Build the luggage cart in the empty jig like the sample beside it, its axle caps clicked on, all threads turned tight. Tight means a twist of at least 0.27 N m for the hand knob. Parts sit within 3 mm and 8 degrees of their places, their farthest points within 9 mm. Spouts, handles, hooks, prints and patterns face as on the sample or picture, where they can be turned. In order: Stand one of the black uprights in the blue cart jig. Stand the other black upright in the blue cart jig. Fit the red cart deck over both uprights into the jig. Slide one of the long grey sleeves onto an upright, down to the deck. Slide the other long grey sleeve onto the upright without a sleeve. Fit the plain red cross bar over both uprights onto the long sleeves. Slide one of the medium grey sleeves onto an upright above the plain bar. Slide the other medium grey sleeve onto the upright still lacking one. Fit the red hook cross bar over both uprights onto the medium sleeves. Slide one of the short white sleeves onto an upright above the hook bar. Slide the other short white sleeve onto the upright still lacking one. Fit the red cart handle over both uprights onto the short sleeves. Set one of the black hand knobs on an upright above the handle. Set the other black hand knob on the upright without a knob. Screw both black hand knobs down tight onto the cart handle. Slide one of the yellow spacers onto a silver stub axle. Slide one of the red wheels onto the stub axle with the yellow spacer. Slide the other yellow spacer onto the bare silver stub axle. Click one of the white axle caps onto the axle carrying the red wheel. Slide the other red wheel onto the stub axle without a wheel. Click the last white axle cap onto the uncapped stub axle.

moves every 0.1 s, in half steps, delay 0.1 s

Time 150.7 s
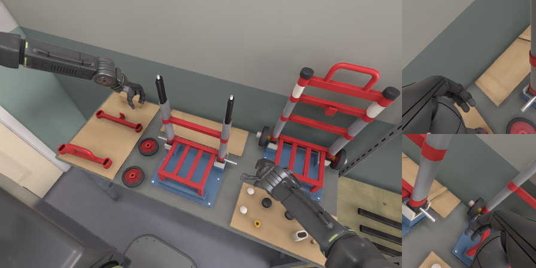C556 R549677323490599500533503595054t513506604i520572605m505572605r492534556l482533550e560592239 L437662393496597478452479415031t513483604i520439606m506439605r491466555l482467550e371572353

hold
hold
B501501498
B507508491
B518519479
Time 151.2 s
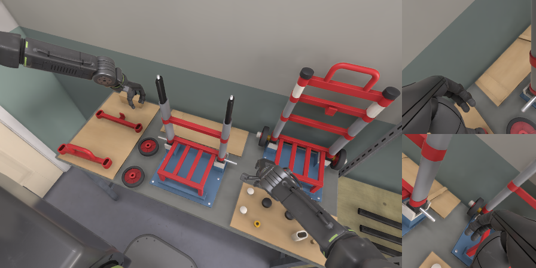C556 R549677323490599500533503594054t513506604i520572605m505572605r492534556l482533550e560592239 L438661393496597478452479415031t513483604i520439606m506439605r491466555l482467550e372572355

B529531466
B536539457
B540543453
B540542453
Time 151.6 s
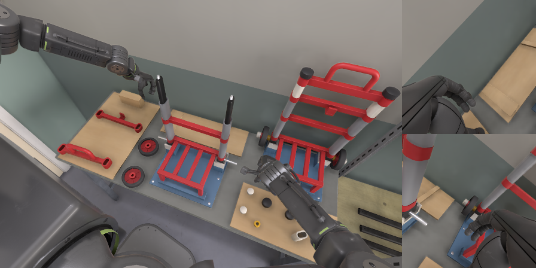C556 R551677328490599501542503591054t513506604i520572605m505572605r492534556l482533550e555592242 L447662409494597478444479420031t513483604i520439606m506439605r491466555l482467550e377572372

B536537458
L501494489500500500500 B527529467
B517518479
hold
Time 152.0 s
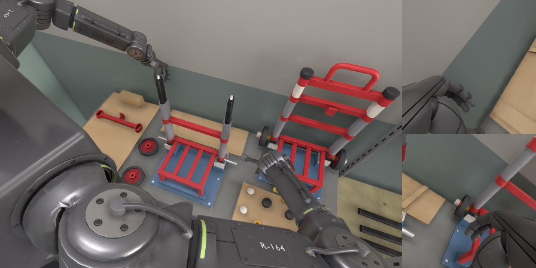C556 R555677334490599502552504585054t513506604i520572605m505572605r492534556l482533550e547592248 L460662426491597478435478427031t513483604i520439606m506439605r491466555l482467550e387572401

hold
hold
hold
hold
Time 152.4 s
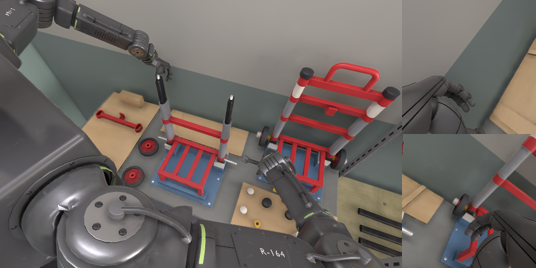C556 R555677332490599503552503585054t513506604i520572605m505572605r492534556l482533550e547592248 L460661424491597479435478427031t513483604i520439606m506439605r491466555l482467550e388572401

hold
L499500502
hold
hold
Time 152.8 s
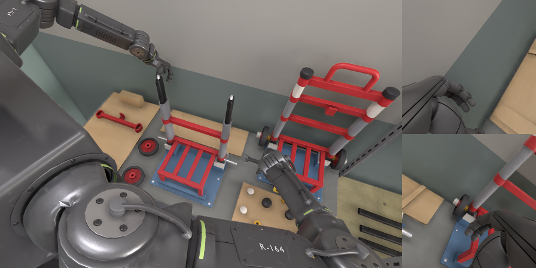C556 R555677333490599502552503585054t513506604i520572605m505572605r492534556l482533550e547592248 L461662426491597478435478427031t513483604i520439606m506439605r491466555l482467550e388572401

hold
hold
hold
L487506499502498501500t500502500i500498500m500498500
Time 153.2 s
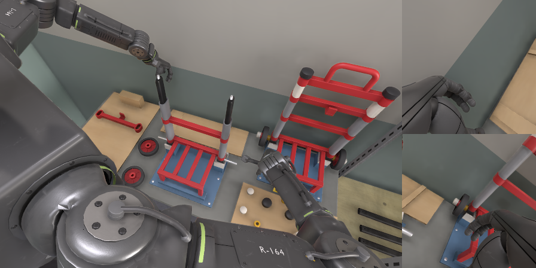C556 R555677333490599502552503585054t513506604i520572605m505572605r492534556l482533550e547592248 L461662425491597479435478427031t513483604i520439606m506439605r491466555l482467550e388572401

L474512496t500507500i500493500m500493500
L451526496505494505500t500513500i500488500m500487500e467520494
L431538496508490506500t500512500i500488500m500488500e454530491
L407554493513486509500
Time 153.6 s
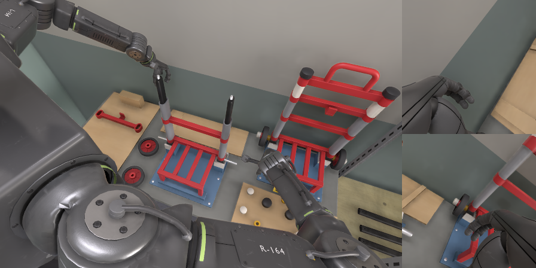C556 R555677333490599502552503585054t513506604i520572605m505572605r492534556l482533550e547592248 L455665425490598481437479425053t512493604i520428606m506427605r491466555l482467550e384574400

L392566491516484512500
L385574487518482514500
L382580484520482513500
L383582481522482513500
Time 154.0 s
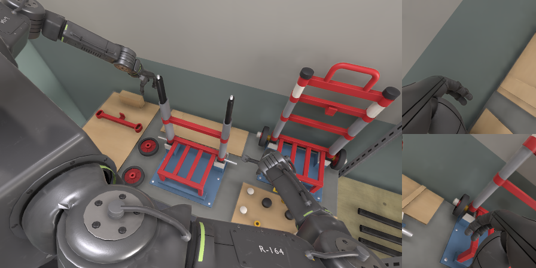C556 R555677333490599502552503585054t513506604i520572605m505572605r492534556l482533550e547592248 L437676424485598488446482418060t512497604i520424606m506424605r491466555l482467550e374580398

L383584481523482515500
L385584481521482515500
L386586483519482516500e485542483
L391586485514484515500e494542485
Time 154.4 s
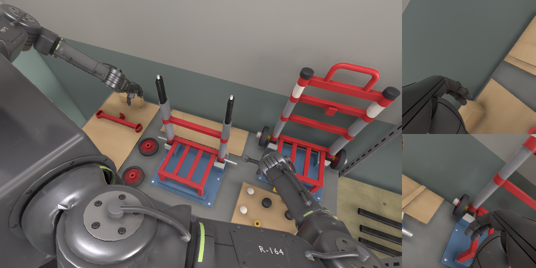C556 R555677333490599502552503585054t513506604i520572605m505572605r492534556l482533550e547592248 L421688422478598497455487412060t512497604i520424606m506424605r491466555l482467550e369586395

L400584489512486513500e500542485
L417578491509488510500e505544486
L434568495506492507500e511544489
L455554495
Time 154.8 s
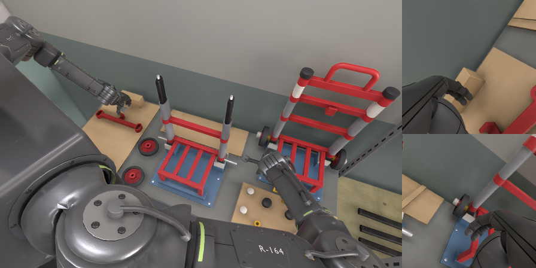C556 R555677333490599502552503585054t513506604i520572605m505572605r492534556l482533550e547592248 L404703420472596501464490407060t512497604i520424606m506424605r491466555l482467550e368594392

L472540497
L487524497
hold
hold
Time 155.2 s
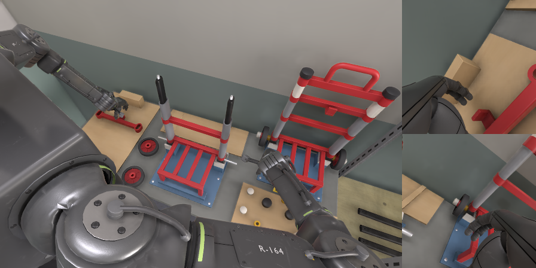C556 R555677333490599502552503585054t513506604i520572605m505572605r492534556l482533550e547592248 L400709420471596501464490407060t512497604i520424606m506424605r491466555l482467550e369597391

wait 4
L498498501
hold
hold
hold
L498506499
L493516498501498502500
L491526496
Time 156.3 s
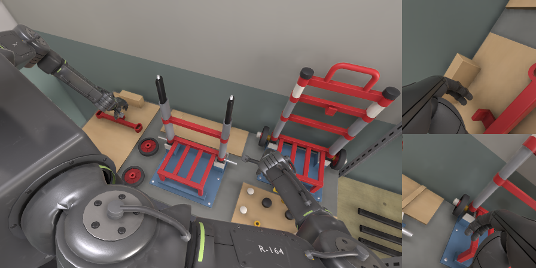C556 R555677333490599502552503585054t513506604i520572605m505572605r492534556l482533550e547592248 L400709420471596501464490407060t512497604i520424606m506424605r491466555l482467550e370598391

L489532497
L487536497
L487534497
L489528497
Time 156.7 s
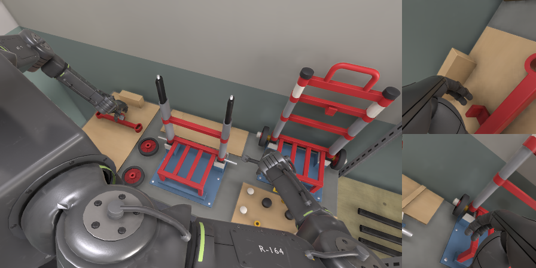C556 R555677333490599502552503585054t513506604i520572605m505572605r492534556l482533550e547592248 L398714420470595501465490407060t512497604i520424606m506424605r491466555l482467550e372603389

L493520498
L496512499
hold
hold
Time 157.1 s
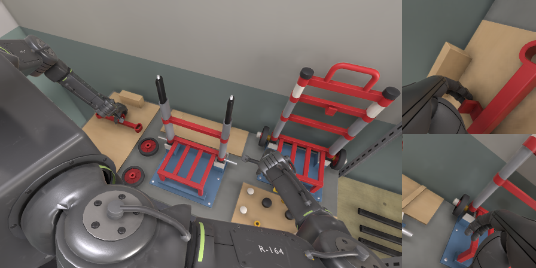C556 R555677333490599502552503585054t513506604i520572605m505572605r492534556l482533550e547592248 L397718420470595501465490407060t512497604i520424606m506424605r491466555l482467550e373605389

hold
L499500498t500496500i500502500m500503500
L498502499t500494500i500504500m500505500
Lt500494500
Lt500495500i500504500m500505500
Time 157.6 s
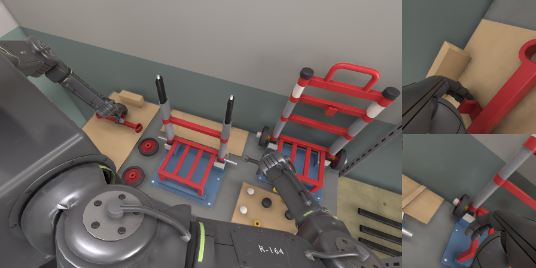C556 R555677333490599502552503585054t513506604i520572605m505572605r492534556l482533550e547592248 L397718420470595501465490407051t513492604i520428606m506429605r491466555l482467550e373605388

Lt500495500i500504500m500505500
L499500498t500500501i500504500m500505500
Lt500501500i500504500m499500500
Li500505500
Lt500501500i500505500m500499500
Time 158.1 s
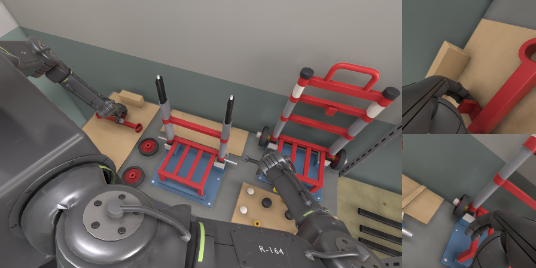C556 R555677333490599502552503585054t513506604i520572605m505572605r492534556l482533550e547592248 L397719420470595501465490407047t512492605i520432606m505432606r491466555l482467550e373605388

Lt500494499i500502499m500504499
L498492499t501486498i499504499m500508498r500500498l500500498
L498480499t502479497i499507499m500510498
L501464498500502500500t501482498r500500498
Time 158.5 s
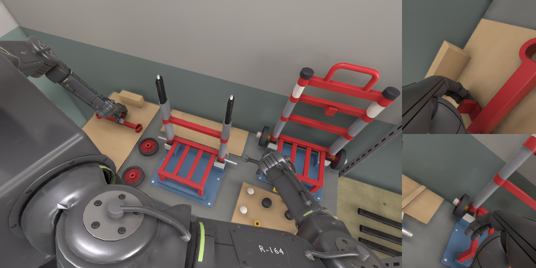C556 R555677333490599502552503585054t513506604i520572605m505572605r492534556l482533550e547592248 L397718420470595501465490407044t513489604i520433605m505433605r491466554l482467548e373605388

L507450494500504500500t501482498i499511499m500511498r500500498l501500498e481460513
L518436489500512500500r500500498e477452516
L532424481501522502500t500482497r500500498l501500498
L549412473499534502500
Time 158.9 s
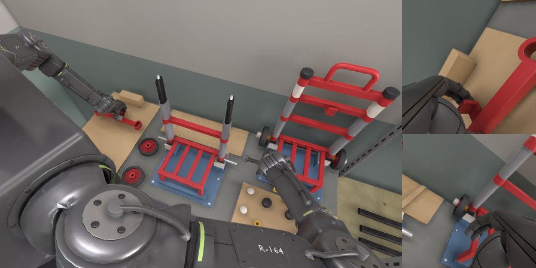C556 R555677333490599502552503585054t513506604i520572605m505572605r492534556l482533550e547592248 L398710420470595502462490408043t513490605i520434605m505434605r491466552l483467547e370600390

L561402465499542504500t500481497i500509499m500509498r500500498l500500498e462446506
L569396463499548504500
L573394462499550504500
L575394462499550504500r500499498l500499499
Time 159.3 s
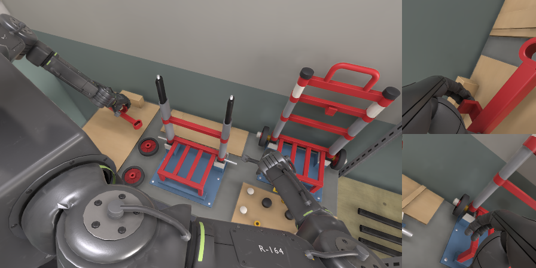C556 R555677333490599502552503585054t513506604i520572605m505572605r492534556l482533550e547592248 L410693414469595510439489421043t513490605i520434606m505434605r492466550l482467545e363589391

L574396460497550505500
L572398460497550505500
L572398460497552505500
L568400461499552504500r500499499l500499499
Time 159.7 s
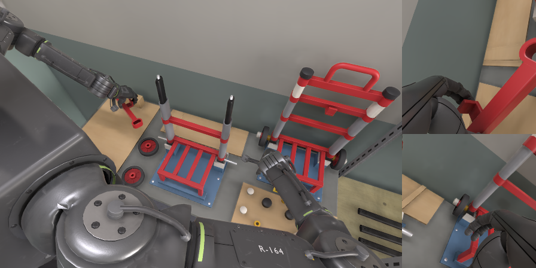C556 R555677333490599502552503585054t513506604i520572605m505572605r492534556l482533550e547592248 L422677408470594518420486441043t513490605i520434606m506434605r492465548l482466544e359581392

L566400462499552504500e502460506
L563402463499550504500e499464504
L559404464499550504500e497468503
L555404465499550502500
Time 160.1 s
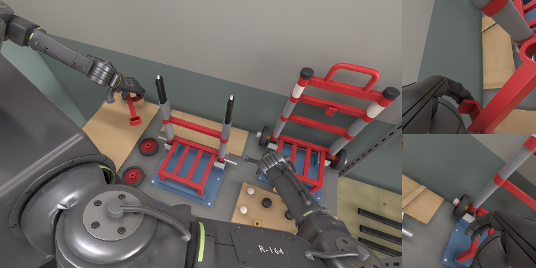C556 R555677333490599502552503585054t513506604i520572605m505572605r492534556l482533550e547592248 L432661403474593525407484466043t513490605i520434606m506434605r492464548l482465543e359575392

L552406468499552502500
L550406468497552503500
L546406469497552503500
L542408470497550503500
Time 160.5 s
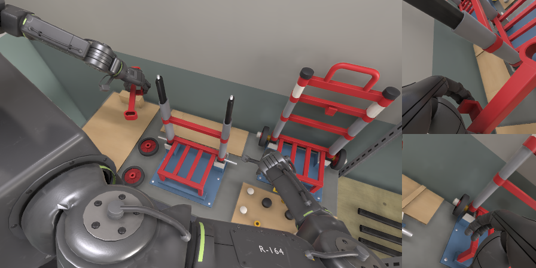C556 R555677333490599502552503585054t513506604i520572605m505572605r492534556l482533550e547592248 L440648399480593530402482490043t512490605i520434606m506434605r492464548l482465543e358572392

L538410471498550501500
L534410472498550501500
L530412473498552501500
L528412474496552501500
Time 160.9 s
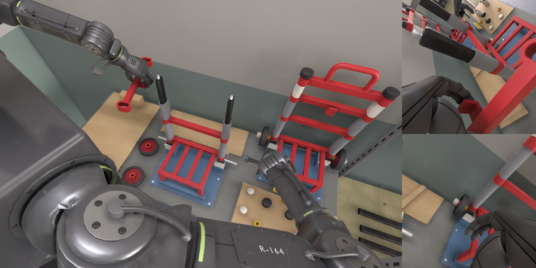C556 R555677333490599502552503585054t513506604i520572605m505572605r492534556l482533550e547592248 L447632394489593534404481521043t512490605i520434606m506434605r492464548l482465543e359566392

L525414477496550499500
L523416477496550499500e511464503
L521418478496550499500
L521420478496552499500t502481497m499510497r500499499
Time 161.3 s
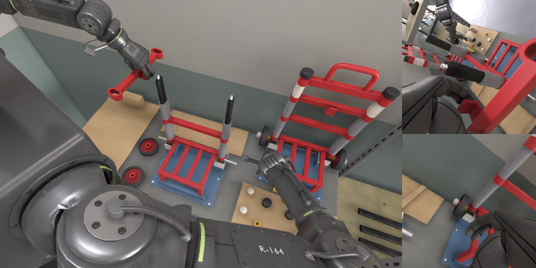C556 R555677333490599502552503585054t513506604i520572605m505572605r492534556l482533550e547592248 L451618390499594534414482548043t512490605i520434606m506434605r492464548l482465543e360561393

L522424475496550499500
L524430475496550499500
L528434474496550499500
L530440473496552499500
